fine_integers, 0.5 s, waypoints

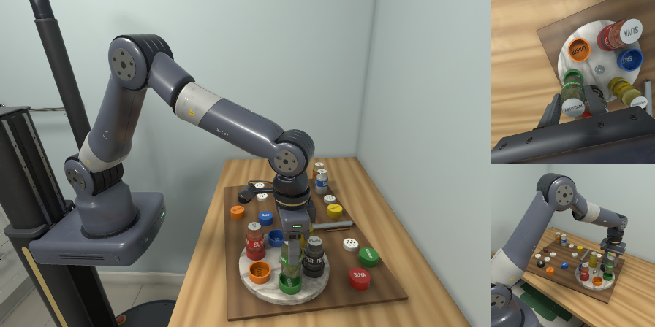R 578 -172 137, 0 0 -100, -13 99 0, 43. Base. Camera 550 -625 556, -11 90 -43, 99 9 -6
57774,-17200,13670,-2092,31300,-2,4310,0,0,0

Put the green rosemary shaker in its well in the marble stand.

57815,-17294,12120,-2088,31272,-54,3810,-6,-10,0
